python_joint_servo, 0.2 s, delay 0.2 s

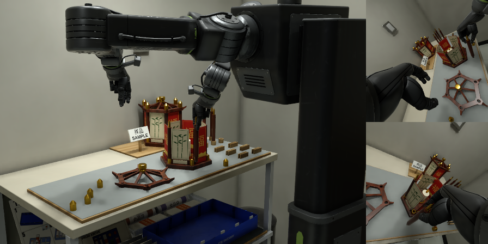R joints 103 0 -126 119 54 -80 153, 403 30 181, 6 13 -99, 93 -36 1, 4, tips 13 27 105, 13 50 106, 6 37 55, -9 34 50, -17 32 47. L joints 117 81 -123 122 91 -45 -1, 450 275 285, 0 -1 -100, -76 65 0, 43, tips 12 -11 104, 20 -67 105, 6 -67 105, -8 -34 55, -18 -33 50. Torso joints 823. Base. Camera -704 883 507, 79 -57 -22, -58 -81 0
right.servo_j([1.792, 0.007, -2.201, 2.080, 0.934, -1.391, 2.672])
right.gripper.move(0.004)
right.move_thumb(0.013, 0.027, 0.105)
right.move_index(0.013, 0.050, 0.106)
right.move_middle(0.006, 0.037, 0.055)
right.move_ring(-0.009, 0.034, 0.050)
right.move_little(-0.017, 0.032, 0.047)
left.servo_j([2.045, 1.415, -2.155, 2.131, 1.585, -0.784, -0.024])
left.gripper.move(0.043)
left.move_thumb(0.012, -0.011, 0.104)
left.move_index(0.020, -0.067, 0.105)
left.move_middle(0.006, -0.067, 0.105)
left.move_ring(-0.008, -0.034, 0.055)
left.move_little(-0.018, -0.033, 0.050)
torso.move(0.823)
base.move(0.000, 0.000, 0.000)

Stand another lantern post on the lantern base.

right.servo_j([1.798, 0.059, -2.241, 2.003, 0.900, -1.318, 2.588])
right.gripper.move(0.000)
right.move_thumb(0.013, 0.032, 0.103)
right.move_index(0.014, 0.045, 0.104)
right.move_middle(0.005, 0.037, 0.055)
right.move_ring(-0.008, 0.034, 0.050)
right.move_little(-0.017, 0.032, 0.046)
left.servo_j([2.046, 1.415, -2.154, 2.131, 1.586, -0.786, -0.025])
left.move_thumb(0.013, -0.012, 0.104)
